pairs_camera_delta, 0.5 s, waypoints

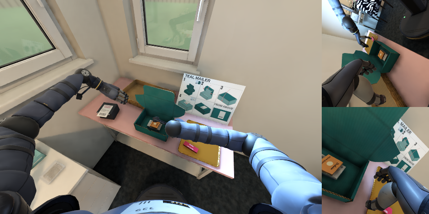R 92 149 666, 0 67 75, 49 -65 58, 66, tips 15 6 125, 21 87 126, 4 87 125, -13 88 122, -28 90 109. L -267 -49 689, 19 24 95, -85 -44 28, 76, tips 15 -2 124, 21 -92 126, 4 -92 125, -12 -93 122, -27 -94 107. Base. Head 2 48. Camera 1462, 0 -67 -74

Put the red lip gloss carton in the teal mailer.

R: position x=+97 y=+66 z=-18 rotation rx=-0.5 ry=+3.8 rz=+3.9 grip=+1 thumb thumb_x=+0 thumb_y=-1 thumb_z=+0 index index_x=+0 index_y=+0 index_z=+0 middle middle_x=+0 middle_y=+0 middle_z=+0 ring ring_x=+0 ring_y=+0 ring_z=+0 little little_x=+0 little_y=+0 little_z=+1 | L: position x=+0 y=+0 z=+0 rotation rx=+0.0 ry=-0.1 rz=+0.0 grip=+1 thumb thumb_x=+0 thumb_y=+0 thumb_z=+0 index index_x=+0 index_y=+0 index_z=+0 middle middle_x=+0 middle_y=+0 middle_z=+0 ring ring_x=+0 ring_y=+0 ring_z=+0 little little_x=+0 little_y=+0 little_z=+0 | base forward=+0 left=+0 turn_left=+0.0 | head pan=+0.1 tilt=+0.0
